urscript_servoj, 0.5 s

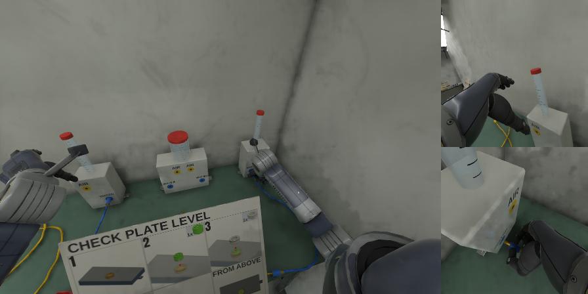R joints 54 44 -63 94 16 -95 110, 549 -323 33, 40 31 -86, 10 -95 -30, 2, tips 20 34 107, 18 57 109, 7 45 62, -10 43 55, -22 42 50. L joints 55 61 -64 117 -2 -91 78, 562 329 279, 67 14 -73, -47 -67 -57, 96, tips 15 12 123, 21 -106 124, 4 -106 125, -13 -107 122, -28 -104 102. Torso joints 519. Base. Camera 116 -26 594, 76 -24 -61, -30 -95 0
servoj([0.9374, 0.7675, -1.1051, 1.6442, 0.2841, -1.6504, 1.9125]) # right
rq_move(249) # right
set_thumb([0.020, 0.034, 0.107]) # right
set_index([0.018, 0.057, 0.109]) # right
set_middle([0.007, 0.045, 0.062]) # right
set_ring([-0.010, 0.043, 0.055]) # right
set_little([-0.022, 0.042, 0.050]) # right
servoj([0.9618, 1.0595, -1.1141, 2.0424, -0.0436, -1.5816, 1.3601]) # left
rq_move(0) # left
set_thumb([0.015, 0.012, 0.123]) # left
set_index([0.021, -0.106, 0.124]) # left
set_middle([0.004, -0.106, 0.125]) # left
set_ring([-0.013, -0.107, 0.122]) # left
set_little([-0.028, -0.104, 0.102]) # left
set_torso([0.519])
set_base([0.000, 0.000, 0.0000])

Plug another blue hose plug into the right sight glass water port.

servoj([0.9116, 0.7849, -1.0902, 1.6059, 0.2908, -1.6358, 1.9131]) # right
rq_move(254) # right
set_thumb([0.021, 0.045, 0.101]) # right
set_index([0.020, 0.045, 0.102]) # right
set_little([-0.022, 0.042, 0.051]) # right
set_base([0.000, 0.000, 0.0002])
